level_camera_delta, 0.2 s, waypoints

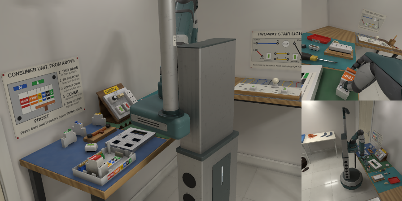R 205 515 1535, -28 90 35, 77 0 63, 24, tips 15 19 124, 15 72 125, 7 43 66. Base. Camera 586, -2 31 95, 100 6 0

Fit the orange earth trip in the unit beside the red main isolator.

R500409500500501500485t503534489i506467488m500501498 B500500501
